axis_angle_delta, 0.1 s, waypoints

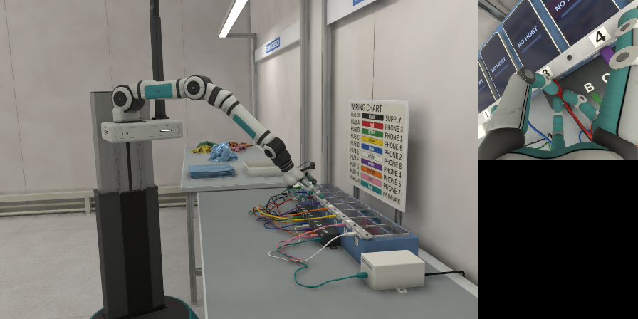R 634 563 939, 21 50 -84, -32 -77 -55, 13, tips 0 -13 130, 110 -36 131, 9 12 132, -10 12 132, -110 -36 132. Base. Camera 1915 -476 1366, -86 48 -16, 49 87 -3

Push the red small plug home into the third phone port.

position: 0.0 0.0 0.0; rotation: 0.84 0.53 0.08 0.1; gripper: 0.0; thumb: 0.0 0.6 -0.3; index: -0.6 0.2 0.5; middle: -0.5 -0.5 -0.4; ring: 0.5 -0.5 -0.4; little: 0.7 0.2 0.5
base: 0.0 0.0 0.0
